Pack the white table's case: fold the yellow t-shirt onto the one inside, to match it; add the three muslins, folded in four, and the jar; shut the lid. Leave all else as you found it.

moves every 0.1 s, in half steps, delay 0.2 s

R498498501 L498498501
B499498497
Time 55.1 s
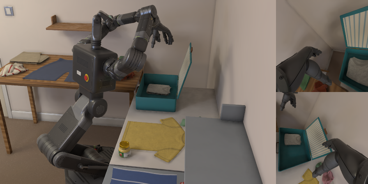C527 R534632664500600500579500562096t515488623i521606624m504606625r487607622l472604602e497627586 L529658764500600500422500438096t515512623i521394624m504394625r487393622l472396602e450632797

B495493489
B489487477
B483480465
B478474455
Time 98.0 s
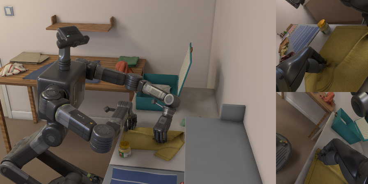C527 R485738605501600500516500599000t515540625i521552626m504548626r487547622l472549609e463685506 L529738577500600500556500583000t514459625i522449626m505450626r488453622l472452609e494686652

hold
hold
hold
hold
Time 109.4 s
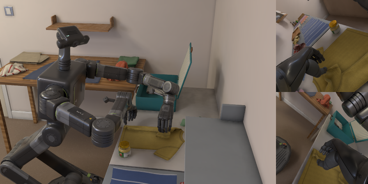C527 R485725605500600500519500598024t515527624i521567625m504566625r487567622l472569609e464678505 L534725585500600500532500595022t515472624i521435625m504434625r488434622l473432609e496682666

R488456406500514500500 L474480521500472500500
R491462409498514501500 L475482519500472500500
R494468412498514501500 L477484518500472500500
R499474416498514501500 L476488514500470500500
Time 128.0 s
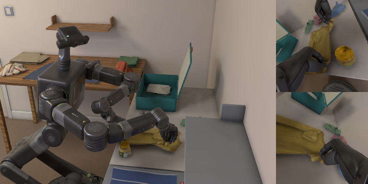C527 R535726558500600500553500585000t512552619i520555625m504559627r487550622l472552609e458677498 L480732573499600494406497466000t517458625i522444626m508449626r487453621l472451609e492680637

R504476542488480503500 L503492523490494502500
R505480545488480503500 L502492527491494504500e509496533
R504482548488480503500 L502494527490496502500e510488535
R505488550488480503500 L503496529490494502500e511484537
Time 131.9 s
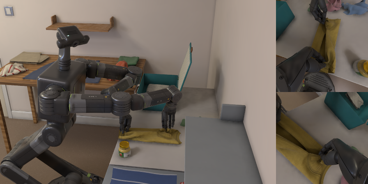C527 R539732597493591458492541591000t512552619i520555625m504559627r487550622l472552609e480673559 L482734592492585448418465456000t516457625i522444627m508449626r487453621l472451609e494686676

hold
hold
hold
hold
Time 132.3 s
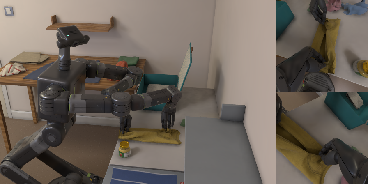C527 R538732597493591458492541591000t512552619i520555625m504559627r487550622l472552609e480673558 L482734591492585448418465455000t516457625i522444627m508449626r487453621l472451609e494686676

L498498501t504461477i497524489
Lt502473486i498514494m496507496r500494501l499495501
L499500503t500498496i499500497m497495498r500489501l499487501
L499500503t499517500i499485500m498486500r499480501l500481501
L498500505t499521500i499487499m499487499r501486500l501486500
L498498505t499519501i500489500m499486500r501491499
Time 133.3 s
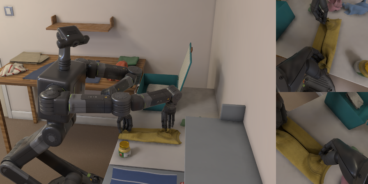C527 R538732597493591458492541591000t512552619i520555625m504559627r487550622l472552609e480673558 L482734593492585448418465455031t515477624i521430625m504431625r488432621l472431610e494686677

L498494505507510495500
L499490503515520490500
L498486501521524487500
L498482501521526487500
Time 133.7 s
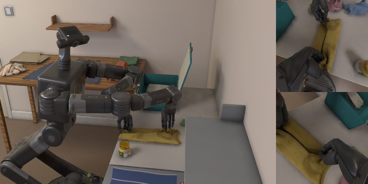C527 R538732597493591458492541591000t512552619i520555625m504559627r487550622l472552609e480673558 L482734594491586449416466457030t515476624i521431626m504430625r488431621l472428609e494685678

L497478503521526487500
L498472505520526485500e508454482
L498470505520526485500
L497466503520526485500
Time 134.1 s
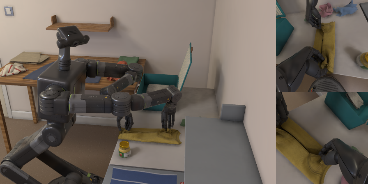C527 R538732597493591458492541591000t512552619i520555625m504559627r487550622l472552609e480673558 L482731595491592463408479468030t515476624i521431625m504430625r488430621l472428609e496679675

L497464503521526487500
L497466503519524488500
L497476503514516492500
hold
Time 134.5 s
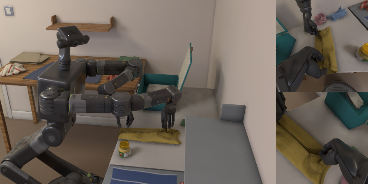C527 R538732597493591458492541591000t512552619i520555625m504559627r487550622l472552609e480673558 L482725596495597477402491483030t515476624i521431625m504430625r488430621l472428609e497670671

hold
hold
L499498498499502498500t500499500i500501500m500501500l500501500
L499498498501514497500r500504500l500504500
L499498498503528497500t501489498i500506499m500503499
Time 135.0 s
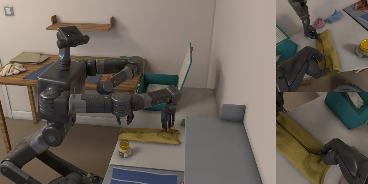C527 R538732597493591458492541591000t512552619i520555625m504559627r487550622l472552609e480673558 L482723597497599483401495490030t515476624i521431625m504430625r488430621l472428609e497667670

L499498498503536497500t500498500i500502500m500502500r500501500l500502500
L499500498505538496500t501492498i500505499m500503499r500501500e496484532
L499500498505538496500t502481493i499511497m500507498
L499500496505538496500t500499500i500501500m500501500
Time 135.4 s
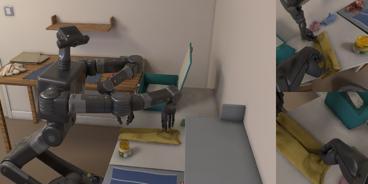C527 R538732597493591458492541591000t512552619i520555625m504559627r487550622l472552609e480673558 L482723597497599485400497505021t515469624i521435625m504433625r488434621l472432609e497666673

R497498499 L499500496503538497500t500495499i500503499m500502500
L499500496502538495500t499513504i501494502m500498501
L499500498504536494500
L499502498505536496500t499509502e493488526
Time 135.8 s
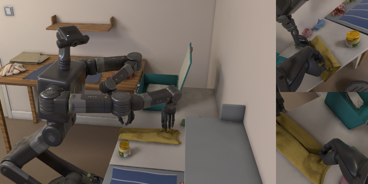C527 R538732597493591458492541591000t512552619i520555625m504559627r487550622l472552609e480673558 L482723597496599489405499531009t516462622i521439624m504436624r488434621l472432609e496663679

L499502496505536496500
L499500496505538496500
L499500496505538496500
L499502498503538497500
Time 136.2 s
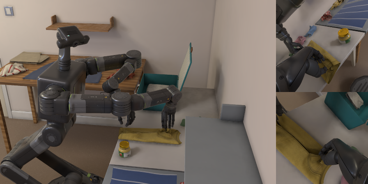C527 R538732597493591458492541591000t512552619i520555625m504559627r487550622l472552609e480673558 L482724596497600493415501553021t515471624i521435625m504435625r488434621l472432609e494662684

L499502498503536497500
L499502496505536496500e494488517
L499502496504538494500
L499502496503538497500
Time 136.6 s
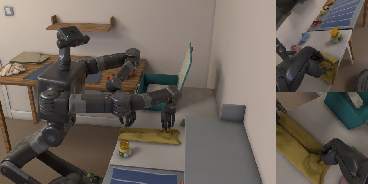C527 R538732597493591458492541591000t512552619i520555625m504559627r487550622l472552609e480673558 L482724596498600497432501573021t515472624i521435625m504435625r488434621l472432609e493661689

L499504496501538497500
L499504496502538499500
L499506498502538499500e494484507
L501506497500538500500
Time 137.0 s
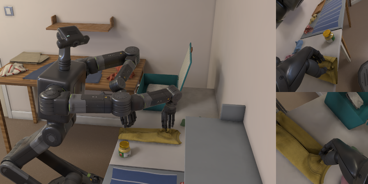C527 R538732597493591458492541591000t512552619i520555625m504559627r487550622l472552609e480673558 L483725596500600499453501588021t515472624i521435625m504435625r488434621l472432609e492659692

L500508496500538500500
L499510496500538500500
L499510496500538500500
L501510497500538500500e501486491
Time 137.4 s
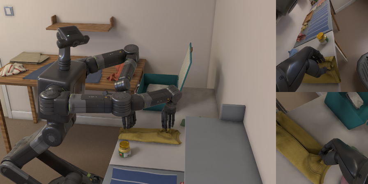C527 R538732597493591458492541591000t512552619i520555625m504559627r487550622l472552609e480673558 L483727595500600500477500597021t515472624i521435625m504435625r488434621l472432609e491656693

L499512498499534498500e502492488
L499514496499528498500
L497520497500516500500
L497526499
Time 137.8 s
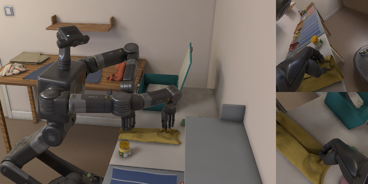C527 R538732597493591458492541591000t512552619i520555625m504559627r487550622l472552609e480673558 L483729595500600500502500600021t515472624i521435625m504435625r488434621l472432609e491653692

L498530501
L497530499
L497520499
hold
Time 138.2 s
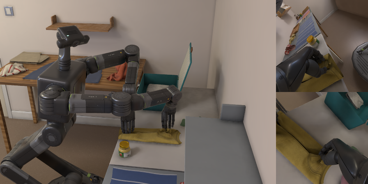C527 R538732597493591458492541591000t512552619i520555625m504559627r487550622l472552609e480673558 L483734595500600500509500600021t515472624i521435625m504435625r488434621l472432609e492657691

hold
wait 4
L499498498t500498500i500503500m500501500r500501500l500502500
L501500497t500495500i500505500m500504500r500504500l500505500
Li500505500l500505500
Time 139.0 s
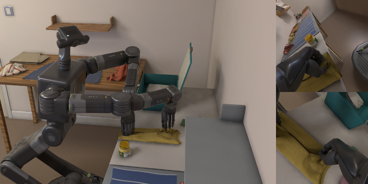C527 R538732597493591458492541591000t512552619i520555625m504559627r487550622l472552609e480673558 L483737595500600500509500600021t515472624i521435625m504435625r488434621l472432609e492659690

L500500496t500496500i500506500m500504500r500504500l500505500
Lt500496500i500506500m500504500r500504500l500505500
L501500497i500506499m500504500r500504500l500505500
L501500497t500496500i500506499m500504500r500504500l500505500
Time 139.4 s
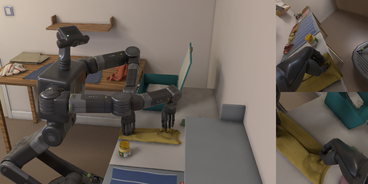C527 R538732597493591458492541591000t512552619i520555625m504559627r487550622l472552609e480673558 L484737595500600500509500600011t515467624i521441626m504439625r488439621l472437609e492659690

L501500497t500496500i500505500m500504501r500504500l500505500
Lt500496500i499504500m500504500r500504500l501505500
Lt500495500i499505499m500505500r500504500l501505500
Lt500495500i500505499m500505500r500504500l500505500
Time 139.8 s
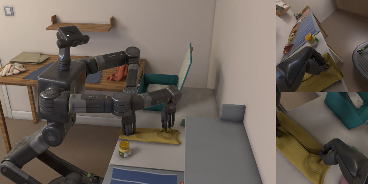C527 R538732597493591458492541591000t512552619i520555625m504559627r487550622l472552609e480673558 L484738594500600500509500600002t515463624i522448626m504445625r488444621l472444609e493659690

Lt500493499m500505500r500505500l500504500
Lt500492499m500505500r500505500
Lt501489497i499506498m500502499r500504500
Lt503475489i498512494m501507496
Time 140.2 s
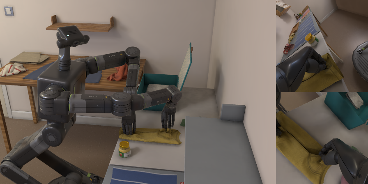C527 R538732597493591458492541591000t512552619i520555625m504559627r487550622l472552609e480673558 L484738594500600500509500600000t514461625i522450625m504450626r488449622l472450609e493659690

Lt506461480i497520490m501511494
Lt508460477i496523488m501511494
hold
Lm502512493
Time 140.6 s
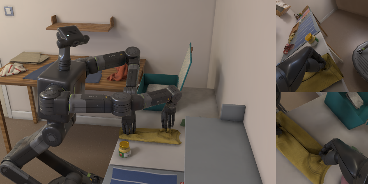C527 R538732597493591458492541591000t512552619i520555625m504559627r487550622l472552609e480673558 L484738594500600500509500600000t512454623i522452625m503452625r488453622l472451609e493659690

hold
hold
R498490494504502499500 L496488495t507466479
R497482488507506495500 L495478493
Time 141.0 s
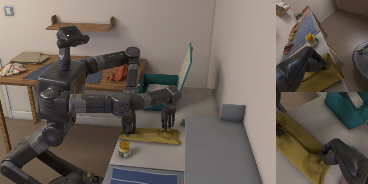C527 R538732597493591458492541591000t512552619i520555625m504559627r487550622l472552609e480673558 L484738594500600500509500600000t513451623i522454624m505450626r488453622l472451609e493659690

R498478484509508494500 L494472491i496520489
R496478484509508494500 L494474490
R495478487507508497500 L494474491e500482494
R496478489507506497500e498488464 L495474493e498482494
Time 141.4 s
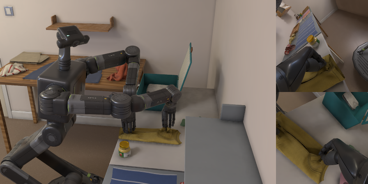C527 R539729595494592462496538593000t512552619i520555625m504559627r487550622l472552609e480672552 L484734593500600500509500600000t513451623i522454624m505450626r488453622l472451609e492657690

R497486493506504498500 L496482495t502505501i499496501m499499499r500496500l500496500e499488498
R498492494
Lt502500500i499501500m499502499
Lt505480491i498513495m500507496
